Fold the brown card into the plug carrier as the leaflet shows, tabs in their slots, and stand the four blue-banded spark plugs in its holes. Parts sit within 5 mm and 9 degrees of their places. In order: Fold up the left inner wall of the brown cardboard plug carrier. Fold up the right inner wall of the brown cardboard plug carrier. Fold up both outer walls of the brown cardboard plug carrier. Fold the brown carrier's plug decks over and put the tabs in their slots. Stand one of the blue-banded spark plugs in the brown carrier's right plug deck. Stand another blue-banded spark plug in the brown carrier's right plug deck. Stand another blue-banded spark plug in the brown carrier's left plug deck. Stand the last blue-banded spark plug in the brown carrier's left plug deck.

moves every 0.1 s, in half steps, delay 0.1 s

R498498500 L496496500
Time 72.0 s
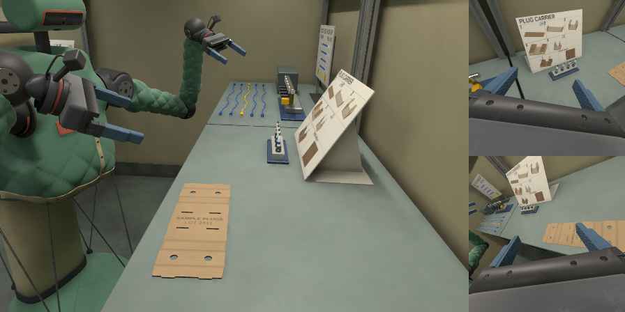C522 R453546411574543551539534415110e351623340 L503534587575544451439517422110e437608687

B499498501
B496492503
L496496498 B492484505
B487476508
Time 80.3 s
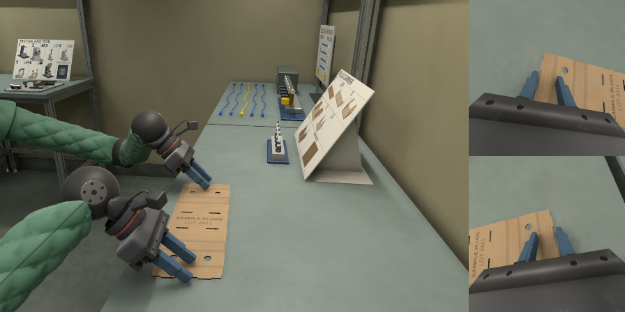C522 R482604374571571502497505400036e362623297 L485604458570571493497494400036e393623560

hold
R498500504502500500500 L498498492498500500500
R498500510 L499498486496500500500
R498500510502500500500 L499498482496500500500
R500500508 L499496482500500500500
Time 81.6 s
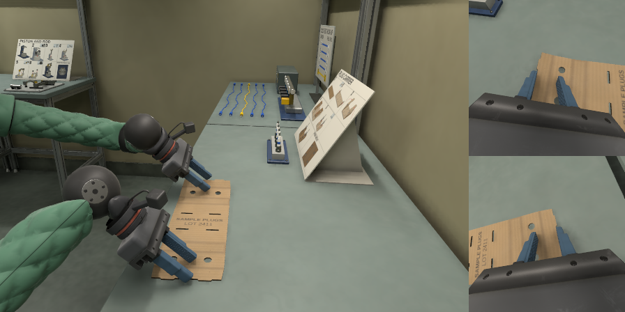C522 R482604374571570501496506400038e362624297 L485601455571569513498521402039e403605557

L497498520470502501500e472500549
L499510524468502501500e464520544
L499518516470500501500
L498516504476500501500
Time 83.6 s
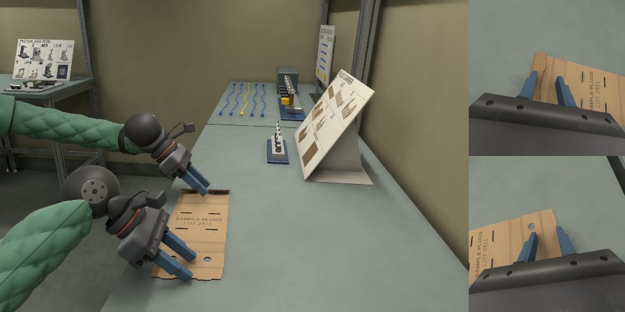C522 R482604375571570502496506400038e362624298 L484602445570571494497494400036e402607558

hold
hold
L498492502
L500482506
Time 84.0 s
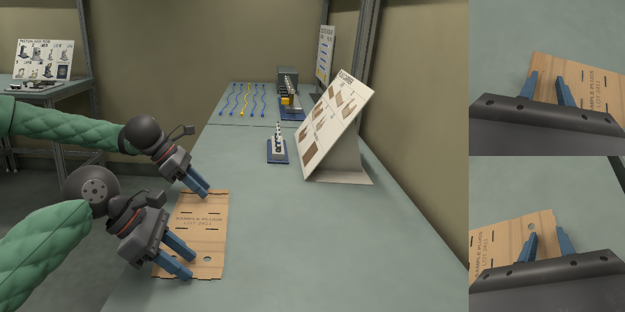C522 R482604375571570502497506400038e362624298 L484603445570571494497494400036e402608558

L499474514500500500500
L499476522
L499484530498500500500
L499498530496500500500
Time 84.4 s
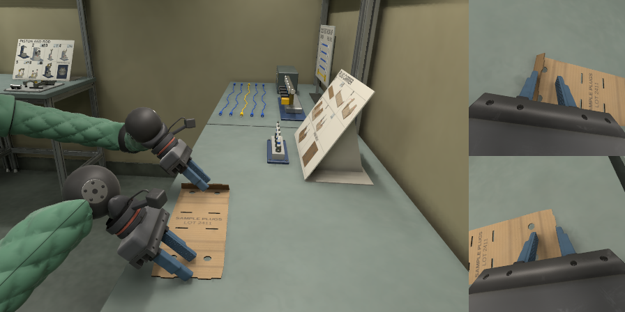C522 R482604375571570502497507400037e362624298 L485599448570571494497494400036e402606559

L499514522
L500522510
L498520500
L498514496
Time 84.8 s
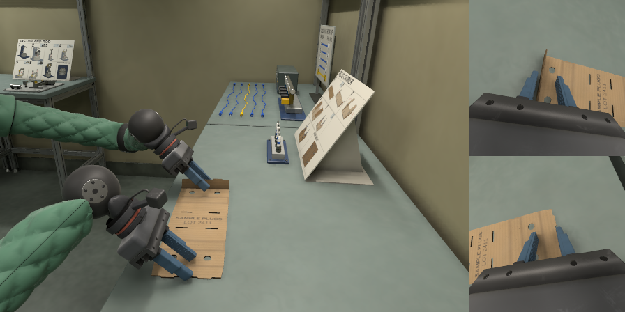C522 R482604375571570502497507400037e362624298 L485602452570571492497493400036e399607564

L498506496
hold
hold
R498500502502500502500 L496496496
R498500504502498502500 L494496494
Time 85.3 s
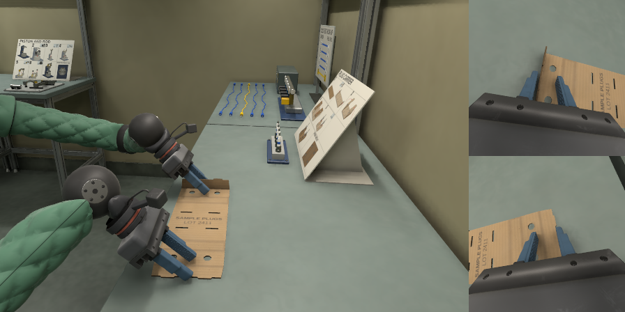C522 R482604375571570502497507400037e362624298 L485604452570571493497493400036e398609563

R498500510502498500500 L494498492
R499500514500500500500 L496498494
R499498516488500501500
R499496516474498501500
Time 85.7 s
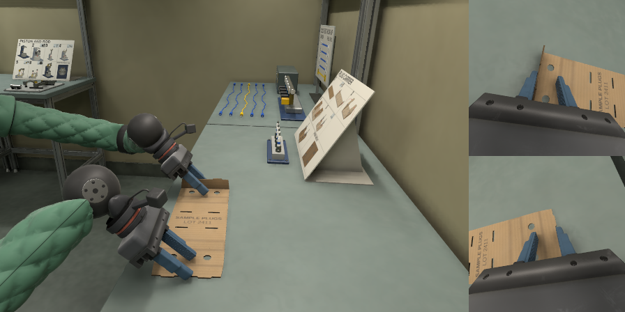C522 R482604376571571502497507400038e363624298 L484604451571571493497493400038e398609563

R497494516464498500500
R497492516464498500500
R497490516478498501500
R497486514e518472503
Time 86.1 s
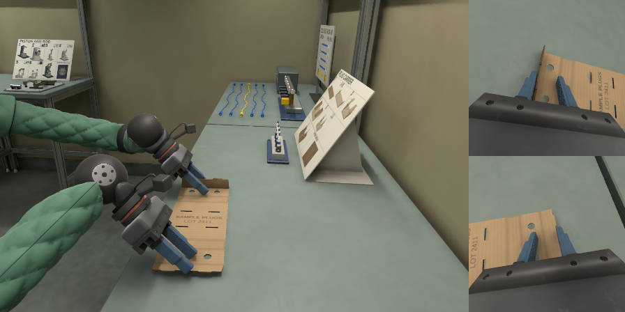C522 R482603377570570486496484401038e368617300 L484604451571571494498494400039e399608563

R498486502508496500500e503470484 L496498490498502500507
R497486488520496501500e487488475
R495498478530498499500
R495510476534500500500
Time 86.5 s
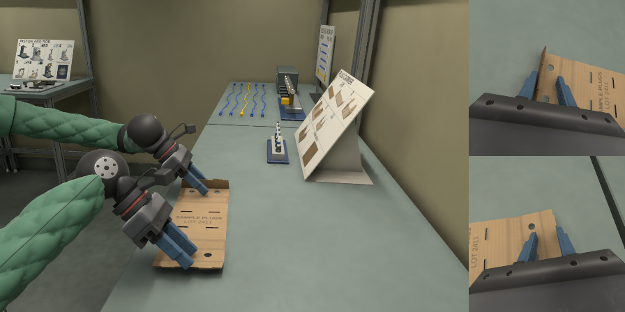C522 R482601377570570487497485401037e368612296 L484604451571571494497494400037e399608563

R497518484530500499500
R498516496524500499500
R500508508
R499500514
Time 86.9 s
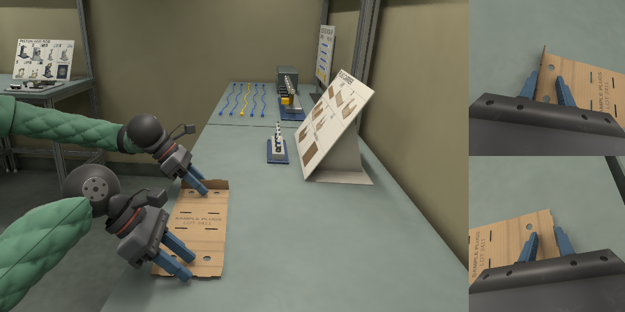C522 R482604374570571502497506400036e362619293 L484604450570571493497493400036e399609562

R499498520494500500500
R499496522488500499500
R499490524482498499500
R499486524482498501500
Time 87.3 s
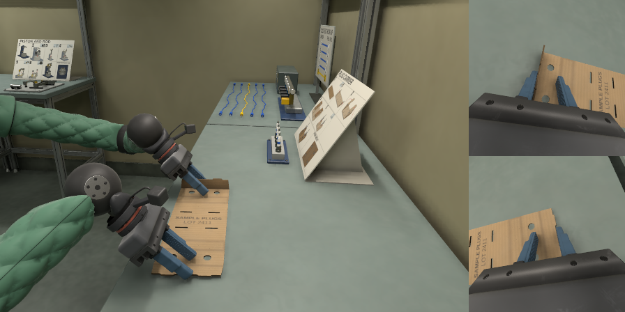C522 R482604376571571500497503400038e364618295 L484604451570571494497494400038e399609563

R499480526498498500500
R497478528518498499500 L496498490496502500507
R497482530522498499500 L497498486496502500500
R496490536514498501500
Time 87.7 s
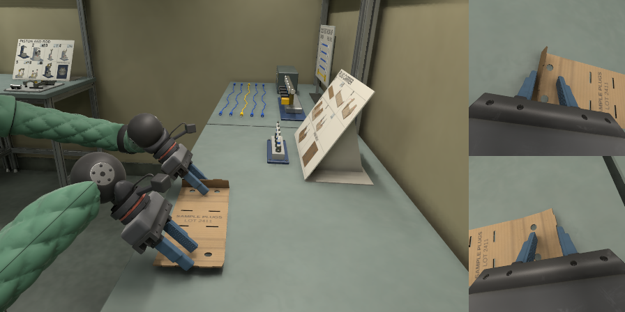C522 R483601379571571497496500400041e367616297 L484604452571571495498494400041e399608563

R498500538508496500500
R499508528
R499514522502498500500
R499520518498500500500
